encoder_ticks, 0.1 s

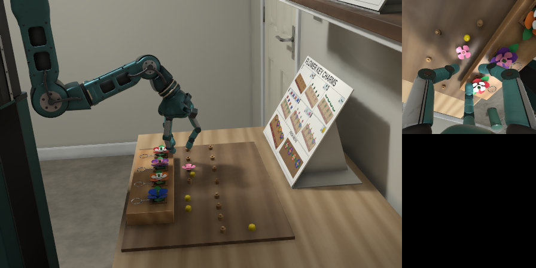R joints -33 -7 114 -11 -70 -162, 358 160 87, -2 0 -100, -96 -27 2, 44, tips 0 -30 153, 26 15 152, -26 15 152. Torso joints 784. Base. Camera 707 -1031 592, -21 91 -36, 98 21 -5
1671,1972,3344,1922,1255,201,44,0,-30,153,26,15,152,-26,15,152,784,0,0,2048

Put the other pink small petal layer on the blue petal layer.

1713,1994,3276,1933,1316,176,44,0,-30,153,26,15,152,-26,16,152,784,0,0,2048
